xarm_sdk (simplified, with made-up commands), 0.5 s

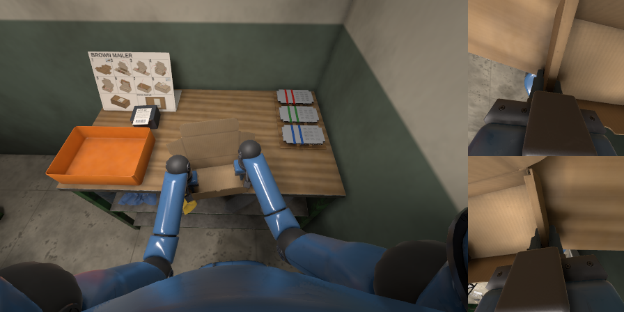R 508 -69 855, 9 3 -100, 10 -99 -3, 15. L 470 169 837, 9 1 -100, 10 -99 0, 13. Base. Head -3 56. Camera 99 -3 1625, 56 -3 -83, -5 -100 0
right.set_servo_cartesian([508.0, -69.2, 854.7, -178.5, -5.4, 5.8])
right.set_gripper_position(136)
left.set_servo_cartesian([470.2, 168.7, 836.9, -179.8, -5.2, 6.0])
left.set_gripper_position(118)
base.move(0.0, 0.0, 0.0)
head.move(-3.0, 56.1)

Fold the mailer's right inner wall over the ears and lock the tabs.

right.set_servo_cartesian([508.7, -71.9, 843.0, -180.0, -5.0, 5.9])
right.set_gripper_position(86)
left.set_servo_cartesian([470.4, 168.8, 831.9, -179.7, -5.1, 5.9])
left.set_gripper_position(31)
base.move(0.1, 0.0, 0.0)
